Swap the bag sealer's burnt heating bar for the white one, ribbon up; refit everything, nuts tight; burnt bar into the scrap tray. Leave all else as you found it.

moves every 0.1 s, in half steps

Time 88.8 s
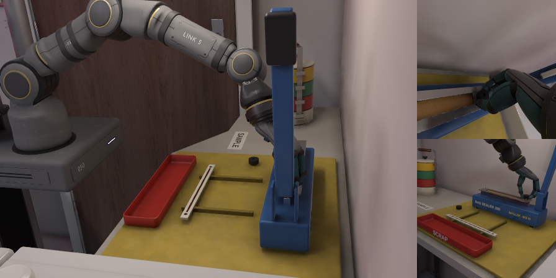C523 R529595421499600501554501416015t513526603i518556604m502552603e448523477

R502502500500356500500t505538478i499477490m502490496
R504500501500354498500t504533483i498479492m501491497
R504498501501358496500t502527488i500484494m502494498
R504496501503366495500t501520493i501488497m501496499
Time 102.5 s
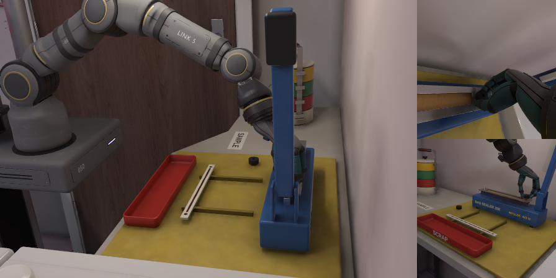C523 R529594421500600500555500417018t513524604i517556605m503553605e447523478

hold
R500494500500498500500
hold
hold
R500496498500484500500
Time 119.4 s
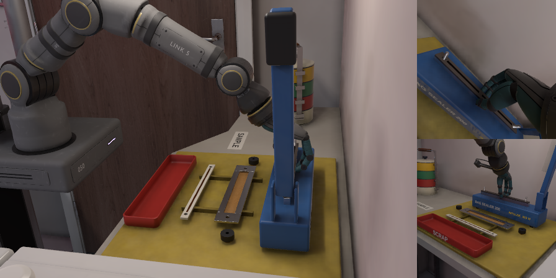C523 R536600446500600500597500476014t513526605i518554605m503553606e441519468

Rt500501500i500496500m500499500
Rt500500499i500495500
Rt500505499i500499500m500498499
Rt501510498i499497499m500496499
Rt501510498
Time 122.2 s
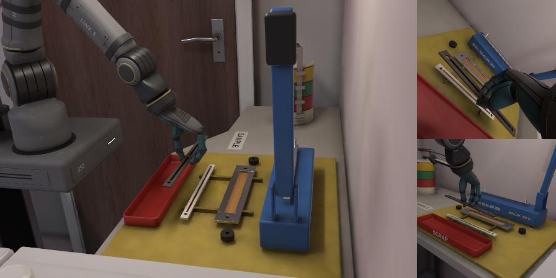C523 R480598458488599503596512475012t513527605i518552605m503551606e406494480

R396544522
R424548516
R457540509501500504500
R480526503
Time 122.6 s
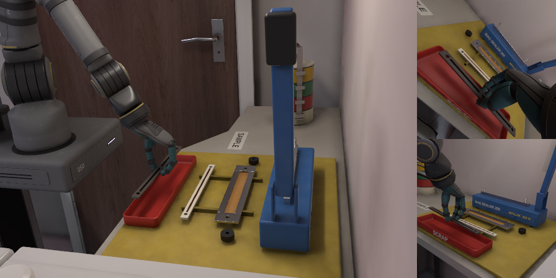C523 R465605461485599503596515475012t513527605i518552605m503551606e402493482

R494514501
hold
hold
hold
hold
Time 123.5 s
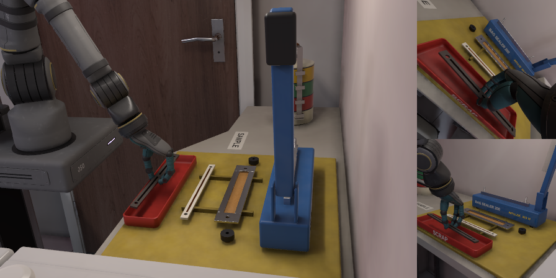C523 R464610461485599504596516476012t513527605i518552605m503551606e404495474

R502536500500500500500
R502528500
R500516498
R500508498t499506499i500497500m500497499
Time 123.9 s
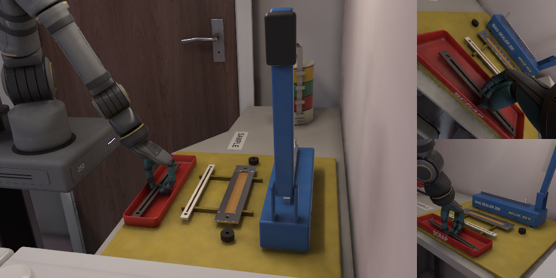C523 R464616461485599504596516476012t513527605i518552605m503551606e406498467

Rt500502500i500499500m500499500
Rt500499500i500501500m500501500
hold
Rt500499500i500502500m500502500
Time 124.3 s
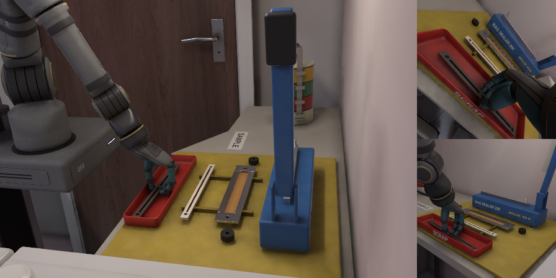C523 R464616461485599504596516476014t513526605i518553605m503552606e406498466

Rt500498500i500503500m500503500
Rt500497500m500503500
Rm500503500
Ri500502500m500503500
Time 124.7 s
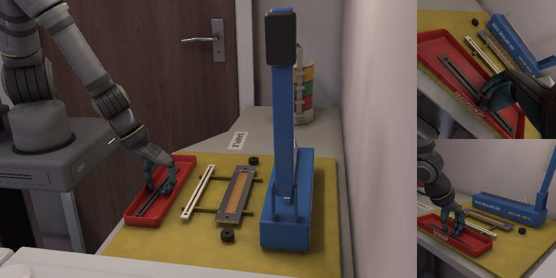C523 R464616461485599504596516476018t513524605i518555605m503554606e406498466

hold
Rt500499499
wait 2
Rt500499500
Rt500501500m501499500
Rt500505499i500497499m501498499
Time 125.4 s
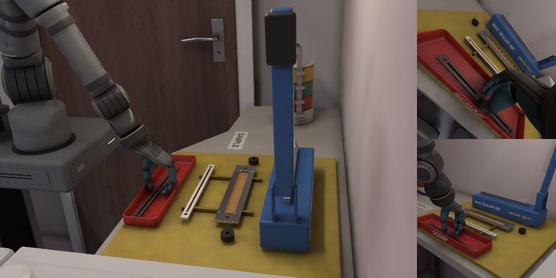C523 R464616461485599504596516476020t513523604i518557605m503556605e406498466

Rt501506499m500497499
R502490500i500497499m500498499
R502468500i500498500
R512450500499500496500t500501500
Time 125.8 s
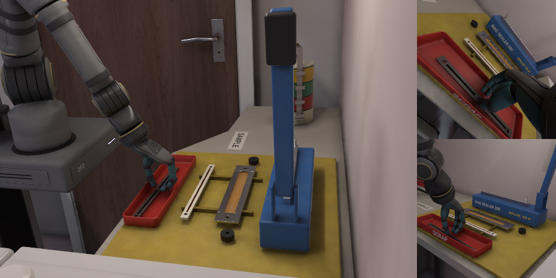C523 R465613461485599504596516476012t513529603i518553604m504554604e406497469

R530442497497500492500t500497501i500501501m500501501
R562450493496500484500t499493501i500504501m500503501
R597464489495500481500t499493501m500504501
R610486489497500480500m500503500
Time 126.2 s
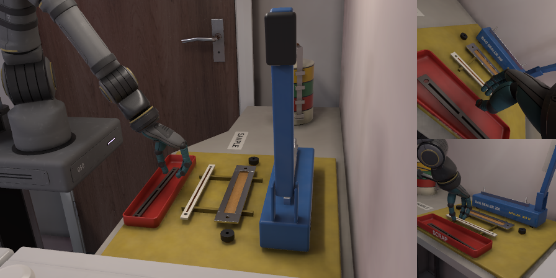C523 R476605460494600502597507476021t513523604i518556605m504557605e405495475

R599510489498502484500
R570524493498502488500i500501500
R538524496t500499500
R516516498
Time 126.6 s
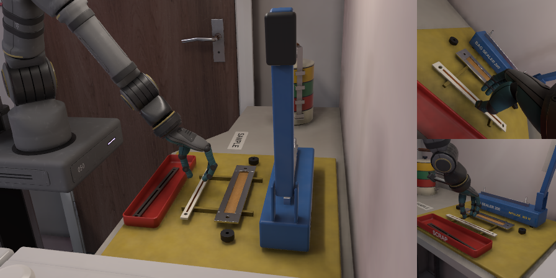C523 R487608459500600501597501475023t512522604i518558605m504558605e413500467

hold
hold
hold
R500512498
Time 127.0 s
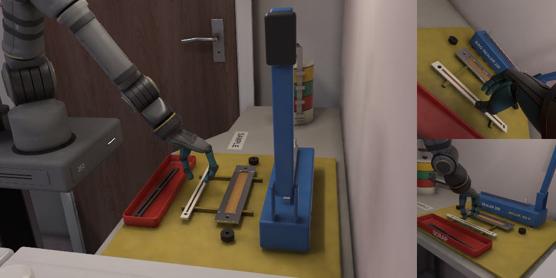C523 R487609458500600500597500475024t512521604i518558605m504558605e413500465

R500522498500498500500
R500532498
R500532498
R500528498
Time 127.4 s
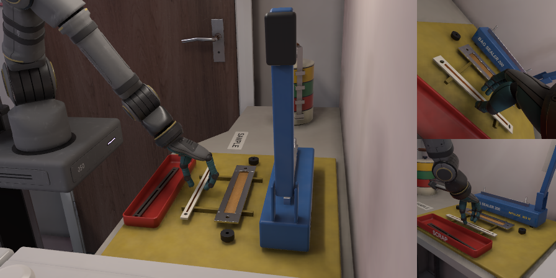C523 R487614458500600500597500476024t512521604i518558605m504558605e415503461

R500522500
R500514500
hold
hold
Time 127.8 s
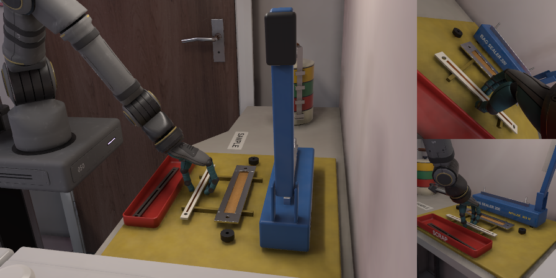C523 R487616458500600500597500476024t512521604i518558605m504558605e416506458

hold
Rt500502500i500497500m500498500
Rt500505500i500495500m500495500
hold
Rt500504500i500495500m500495500
Rt500504500i500495500m500495500
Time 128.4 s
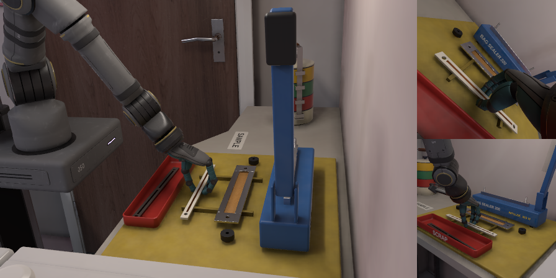C523 R487617458500600500597500476016t512525604i518553605m504554605e416506458

Rt500502500i500495500m500495500
Rt500501500i500499500m500500499
Rt501506498i499497499m500500499
hold
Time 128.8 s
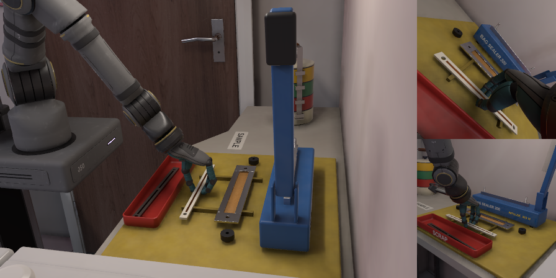C523 R487616458500600500597500476014t512525605i518551606m504552605e416506458

Rt501508498i500496498m500497499
Rt501506499
Ri500495499
Rt500506499m500498500
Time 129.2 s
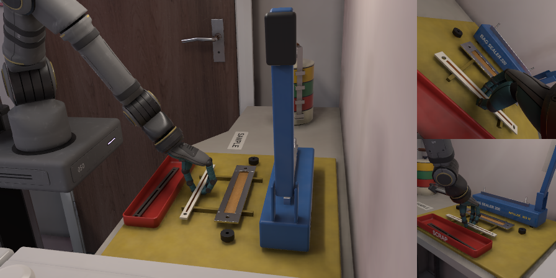C523 R487617458500600500597500476012t513526605i518551605m503551605e416506458

hold
hold
R504486499
R510468497
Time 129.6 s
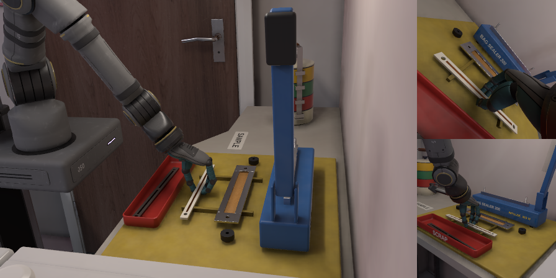C523 R487616458500600500597500476012t512526605i518551606m503551606e416505458

R527446492
R547432487
R560424485
R567422486
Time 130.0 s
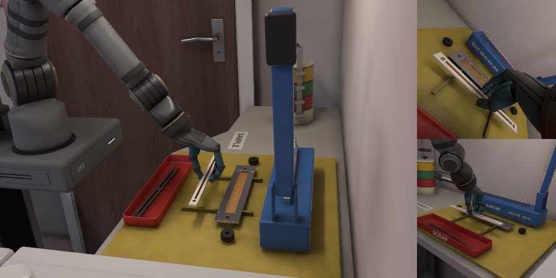C523 R493606456499600500597501476012t512526605i518551606m503551606e417500469

R569420487
R578414484
R590412478
R603424474498500500500
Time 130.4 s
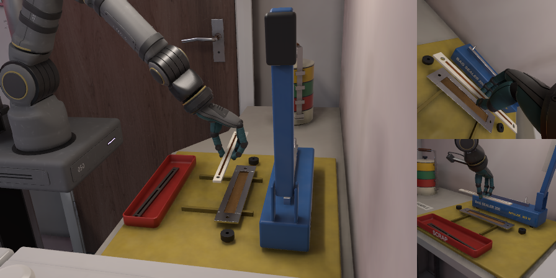C523 R506592454500600501597500476012t512526605i518551606m503551606e423499483

R615442470
R625460469
R625478469
R603506474
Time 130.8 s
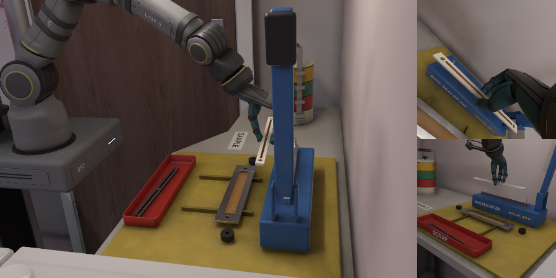C523 R524584449499600500597501476012t512526605i518551606m503551606e436508484

R572528481
R539532488
R517524493
R504512497
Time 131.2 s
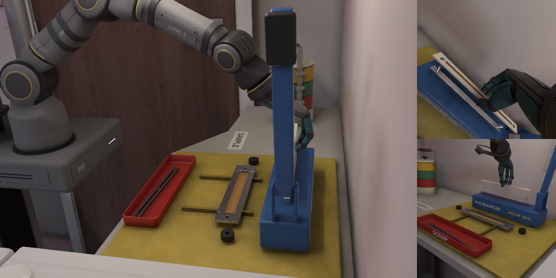C523 R536588446500600500597501476012t512526605i518551606m503551606e443516482

R500506500
hold
hold
R500502500
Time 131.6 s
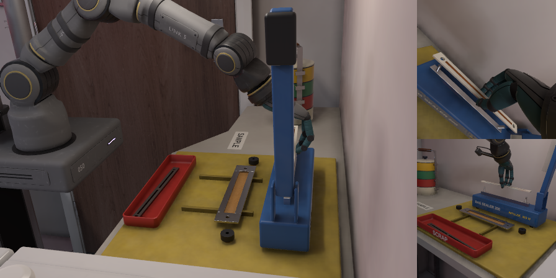C523 R536589446500600500597500476012t512526605i518551606m503551606e444516482

R500508500
R500518500500502500500
R500522498
R500520498500504500500
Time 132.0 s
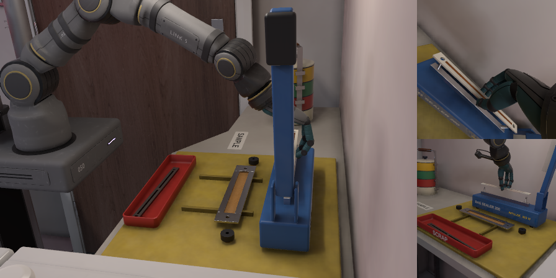C523 R536592446500600500597500475012t512526605i518551606m503551606e444517482

R500512498
R500506500
hold
hold
hold
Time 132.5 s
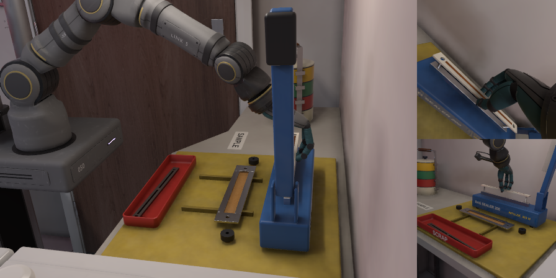C523 R536594446500600500597500474012t512526605i518551606m503551606e445517482

R500504498
R500506498502500500500
R500510498
R500508500
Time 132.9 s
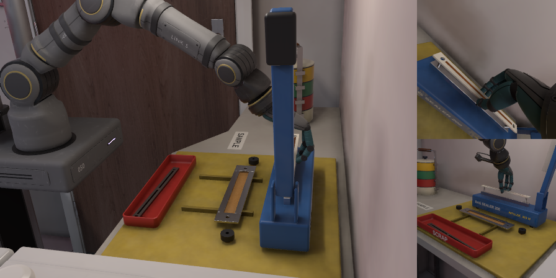C523 R536595446500600501597500474012t512526605i518551606m503551606e445518481

R498506500
R498504500
hold
hold
hold
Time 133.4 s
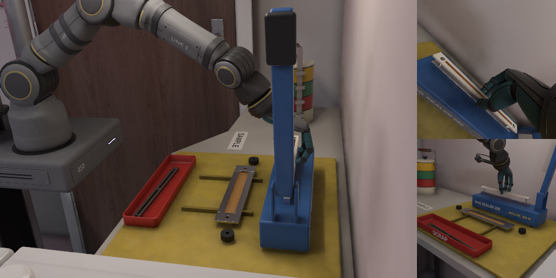C523 R536596446500600501597500474012t512526605i518551606m503551606e445518481

R500508498
R500518498
R500524498
R500522498
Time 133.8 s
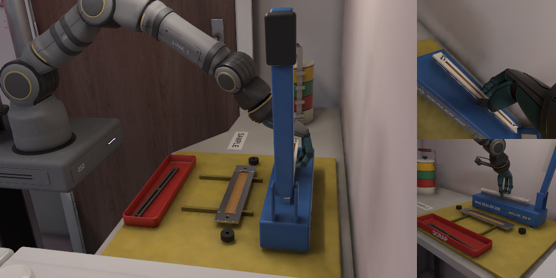C523 R536598446500600501597500474012t512526605i518551606m503551606e446519481

R500514498
Rt501505499i500497499
R500502500t500502500i500499500m500499500
Rt500499500i500501500m500501500
Rt500499500i500502500m500502500
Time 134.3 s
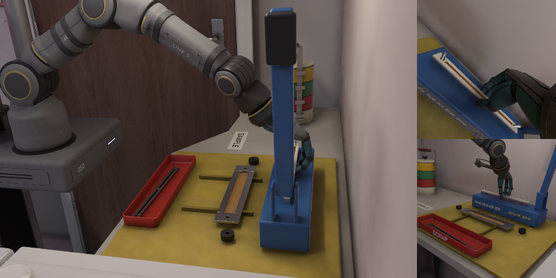C523 R536600446500600501597500474014t512525605i518551606m503552606e446520480

Rt500498500i500502500m500503500
Rt500497500i500503500m500503500
Rt500495500i500507500m500505500
Rm500505500
hold
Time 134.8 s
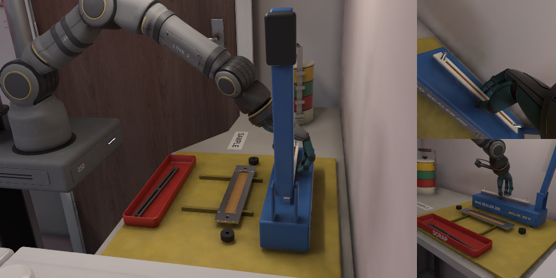C523 R536600446500600501597500474024t512521605i518558606m503557606e446520480

hold
Rt501500499i500500499
hold
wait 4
R498484498
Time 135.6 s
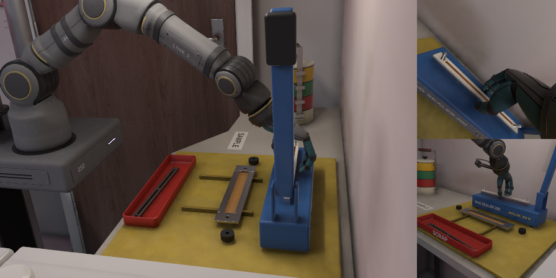C523 R536600446500600501597500474026t513520604i518559605m503559606e446520480

R498468498
R500456500
R500456500
R500466500
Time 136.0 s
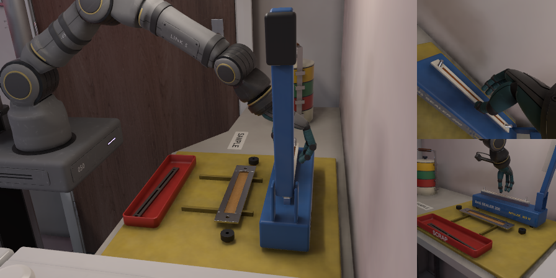C523 R536593446500600501597500474026t513520604i518559605m503559606e445518481

R500478498
R500488498
hold
hold
hold
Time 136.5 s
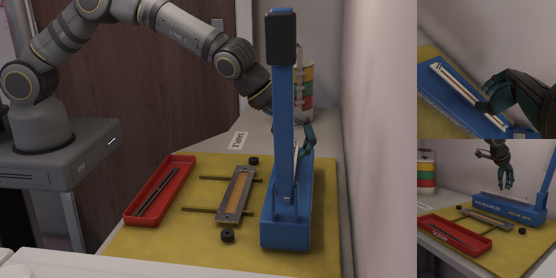C523 R536591446500600501597500474026t513520604i518559605m503559606e444517481

R488484502t500497500i500503500m500503499
R471474507t500491500i500509500m500509499
R438476516500498500500t500486500i500514500m500514499
R406490522m500512500
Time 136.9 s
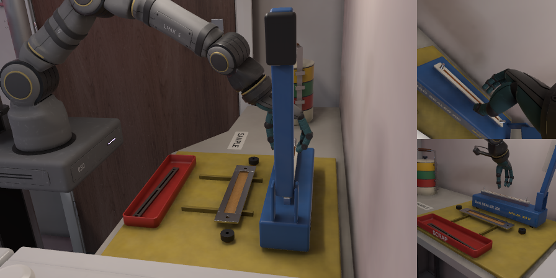C523 R532588447500600501597500474041t513513604i518566605m503567605e440512482

R387508527t500492500
R385526528
R404558523
R430588517498498502500
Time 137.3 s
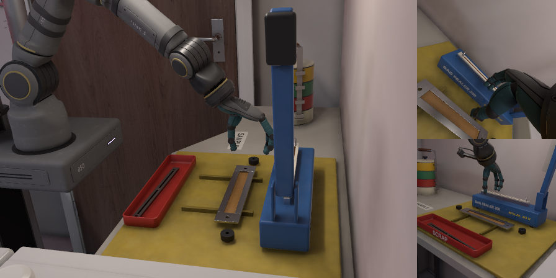C523 R515591451501600501597499475055t513505604i518573605m503573605e428502483

R459596508
R478586503
R490560502
R496534501
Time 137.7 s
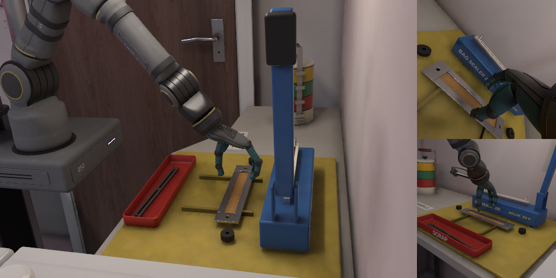C523 R508607453500600500597500476056t513505604i518573605m503574605e429505474

R500516500
hold
hold
hold
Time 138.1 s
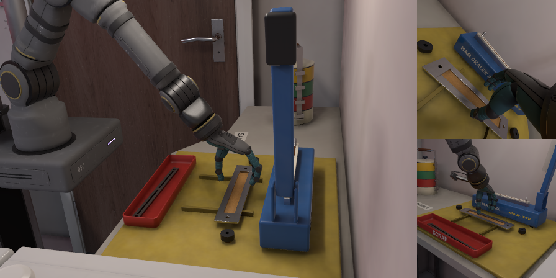C523 R508609453500600500597500476056t513505604i518573605m503574605e430506473

R500510500
R500520498
R500530498
R500532498
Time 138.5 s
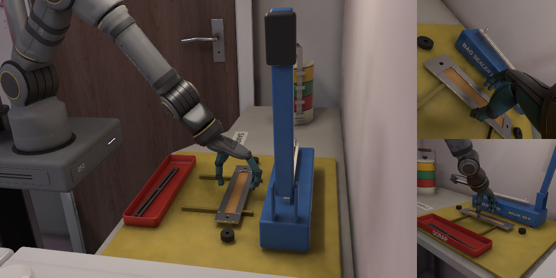C523 R508612453500600500597500476056t513505604i518573605m503574605e431507471

R500528500
R500522498
R500512500
hold
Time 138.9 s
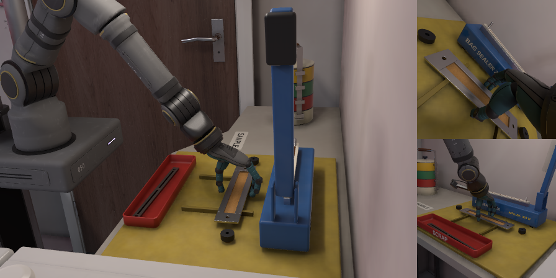C523 R508616453500600500597500476056t513505604i518573605m503574605e432510467

hold
hold
Rt500507500i500494500m500495500
hold
Rm500495500
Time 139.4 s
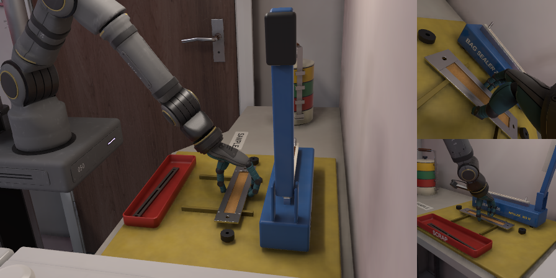C523 R508616453500600500597500476047t513510604i518569605m503570605e432510467

Rt500505500i500495500m500495500
Rt500499500i500500501m500495500
Rt500503500i500498500m500499500
Rt501511499i500493499m500498499
Rt501520497i499488498m500496499
Rt501522496i499487498m500494499
Rt501522496i499486498m500493499
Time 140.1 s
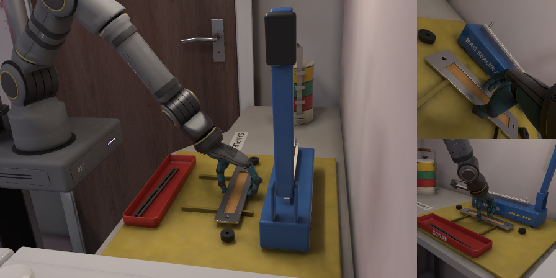C523 R508616453500600500597500476043t512512604i517567605m503567605e432510467

Rm500492499
Rt502521496
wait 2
R500484498
R500468498
R500456500
R500458500
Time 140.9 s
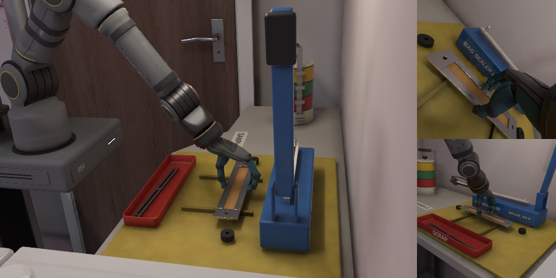C523 R508613453500600500597500476043t513512604i517567605m503567605e430507470

R500468500
R500480500
R500488500
hold
